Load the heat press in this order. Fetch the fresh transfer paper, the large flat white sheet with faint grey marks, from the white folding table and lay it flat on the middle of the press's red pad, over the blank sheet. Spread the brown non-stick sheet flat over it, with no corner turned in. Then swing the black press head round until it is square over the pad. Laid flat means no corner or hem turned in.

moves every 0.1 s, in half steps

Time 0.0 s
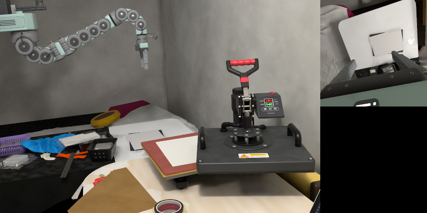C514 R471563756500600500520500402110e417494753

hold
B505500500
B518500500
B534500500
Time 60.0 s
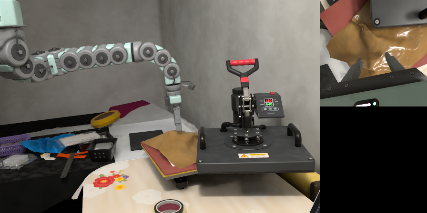C514 R509613601504600501500501400070e453526599

R445514478498536509500
R452524479498534506500
R463534484500526503500
R475542489499518502500e502508494
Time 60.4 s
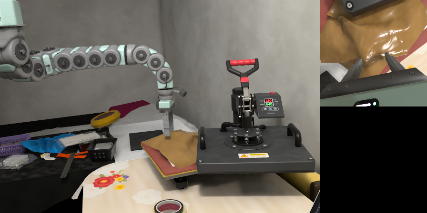C514 R500617597500600500478500403070e448525598

R490548499e486588504
R490566494e465718419
R494574498e490760353
R484572510e493728362
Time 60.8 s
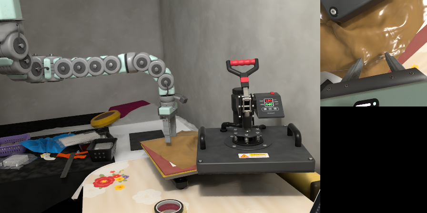C514 R504623592503600500464501407070e448540594

R451568532
R421572540
hold
R458534511501492508500
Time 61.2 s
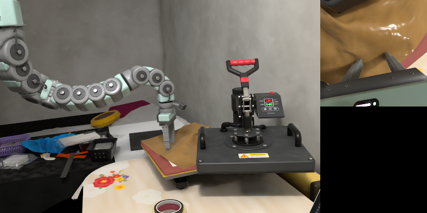C514 R500631596502600499471500404070e446562581

R496504505
hold
hold
hold
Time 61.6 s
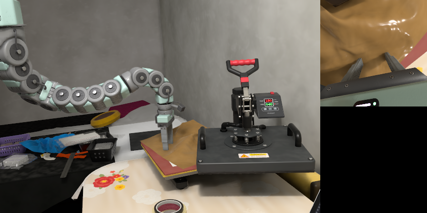C514 R498632596500600500472500404069e446563579

hold
hold
hold
hold
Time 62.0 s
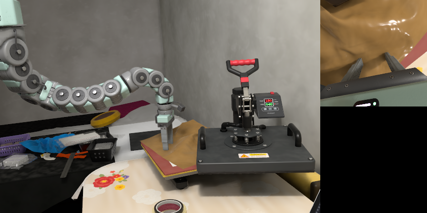C514 R498632596500600500472500404069e446563579

hold
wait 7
R501504496500504500500
R504504490500510500500e505504494
R506504481500518500500e510508485
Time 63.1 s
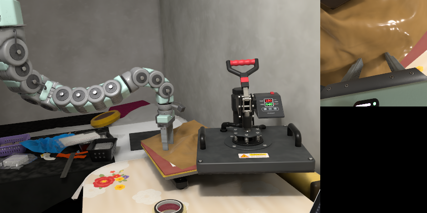C514 R498632595500600500467500406069e446563579

R508504475500522500500e507504485
R508502478500520500500e502496494
R507502482500516500500e503496497
R505494488500510500500
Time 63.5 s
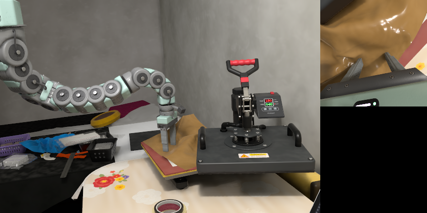C514 R500632591500600500455500411070e447563576

R504484493
R507468501498500499500
R510454504498496499500
R512444505500488500500e509456523
